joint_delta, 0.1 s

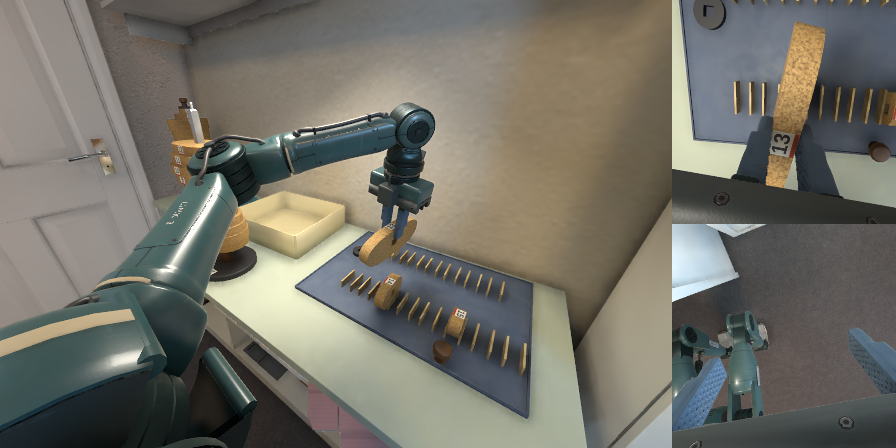R joints 0 106 29 121 -60 106 -141, 300 -358 222, 0 0 -100, 0 -100 0, 110. L joints 112 46 -95 87 95 -101 34, 519 282 192, 13 12 -98, -9 -99 -13, 21. Torso joints 249. Base. Head 42 26. Camera 98 61 429, 67 60 -44, 67 -74 0

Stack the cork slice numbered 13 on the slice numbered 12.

L540543512525456481405495 E499500
